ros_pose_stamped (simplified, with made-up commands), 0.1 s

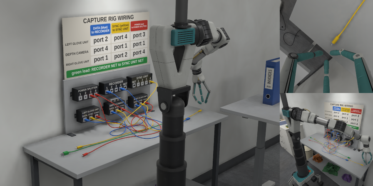R 408 -796 60, -9 -25 -96, 98 17 -13, 24, tips 0 -18 200, 16 9 199, -16 10 200. Base. Camera -1193 1428 843, 68 -69 -26, -71 -70 1
pose: {position: {x: 0.4077, y: -0.7963, z: 0.0600}, orientation: {x: 0.631, y: 0.764, z: -0.127, w: 0.047}}
gripper: {position: 0.0240}
thumb: {thumb_x: 0.0000, thumb_y: -0.0180, thumb_z: 0.1999}
index: {index_x: 0.0161, index_y: 0.0092, index_z: 0.1993}
middle: {middle_x: -0.0160, middle_y: 0.0096, middle_z: 0.1996}
base: {forward: 0.0000, left: 0.0000, turn_left: 0.000}

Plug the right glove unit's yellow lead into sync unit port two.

pose: {position: {x: 0.4063, y: -0.7867, z: 0.0528}, orientation: {x: 0.641, y: 0.755, z: -0.127, w: 0.045}}
thumb: {thumb_x: 0.0000, thumb_y: -0.0182, thumb_z: 0.2000}
index: {index_x: 0.0165, index_y: 0.0093, index_z: 0.1999}
middle: {middle_x: -0.0160, middle_y: 0.0098, middle_z: 0.1998}
base: {forward: -0.0001, left: 0.0000, turn_left: 0.000}
